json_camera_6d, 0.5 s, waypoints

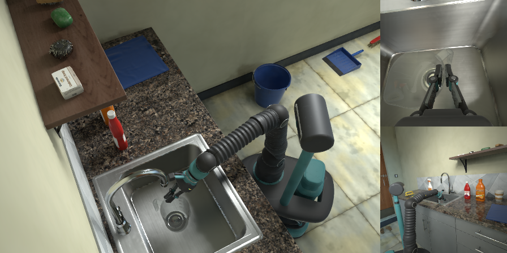R -87 295 1433, -64 67 37, -41 -71 57, 6. Camera 2213, -3 -58 -82
{"arm": {"position": [-0.087, 0.295, 1.433], "rotation": [-0.646, -0.218, -0.732, -0.411, -0.709, 0.573], "gripper": 0.006}}

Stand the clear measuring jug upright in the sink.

{"arm": {"position": [-0.087, 0.295, 1.433], "rotation": [-0.647, -0.219, -0.730, -0.411, -0.707, 0.576], "gripper": 0.050}}
